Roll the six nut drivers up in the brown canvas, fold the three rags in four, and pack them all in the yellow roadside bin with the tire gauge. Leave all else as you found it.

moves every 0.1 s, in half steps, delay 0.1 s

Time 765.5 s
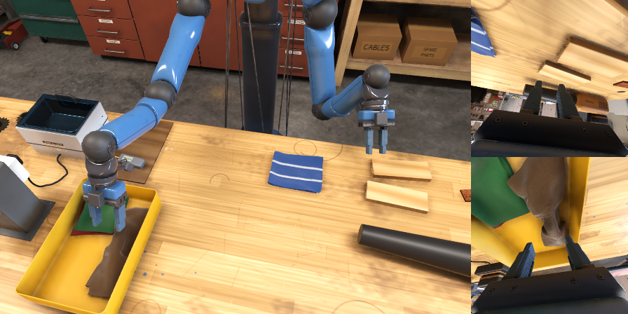C551 R408700355491590457597498475060e435674453 L602707414501571429600500502030e580732494

R499450529509500500500
R499452527507500501500
R498456525507500501500
R500472515
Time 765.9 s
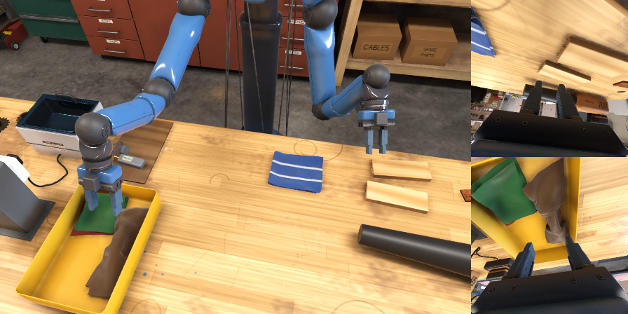C551 R408689361490592462597500475060e434671452 L602707414501571429600500502030e580732494

R501490506503500501500
hold
hold
hold
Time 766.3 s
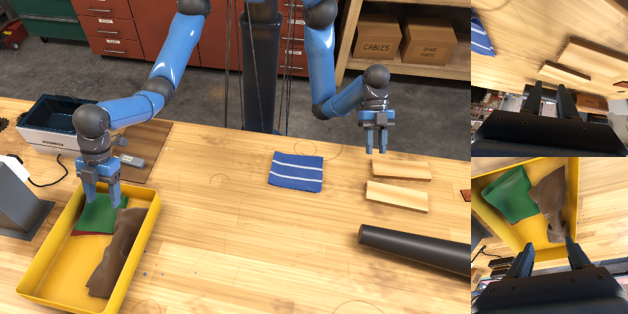C551 R408687363490593464597501475060e434670452 L602707414501571429600500502030e580732494

R500498500
R500500500 L501498502
L500494500
Re501496502 L500488500e499488498
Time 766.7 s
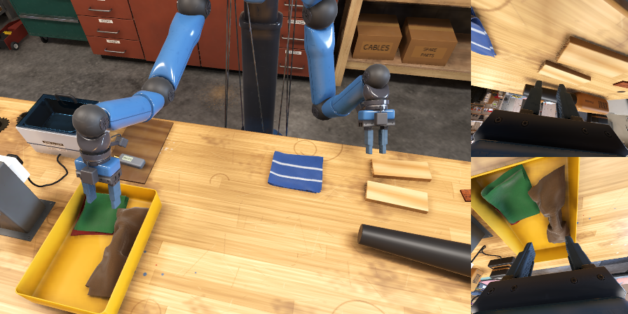C551 R408687363490593464597501475060e434670452 L602706414501571429600500502030e580732493

Re502492504 L498482501e498480501
Re502490505 L499476503e499476503
Re501490506 L501472502e498472501
Re501488506 L500468500e500468500
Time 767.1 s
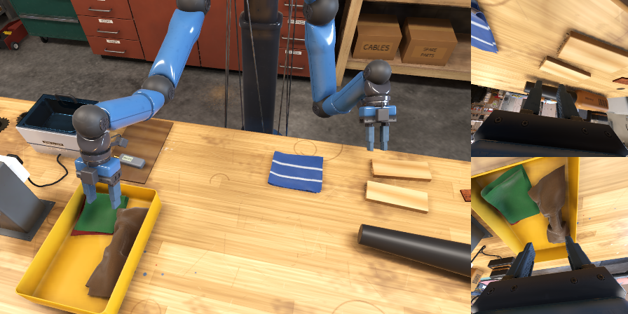C551 R408687363490593464597501475060e434668452 L602701414501571429600500502030e580727494

R500502500e501486508 L500466500e500464500
Re501484508 L500462500e500462500
Re501484508 L500460500e500460500
Re501482508 L500458500e501460497
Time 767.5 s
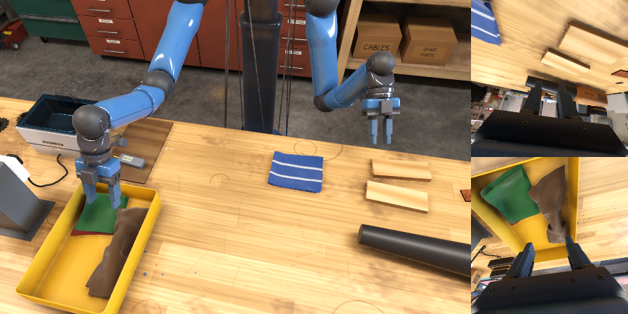C551 R408687363490593464597501475060e435665454 L602693414501571429600500502030e580718493

Re501482508 L501458502e501460497
Re501480508 L501458502e501460497
Re501480508 L500460500e499460498
Re501480508 L500462500e498460501
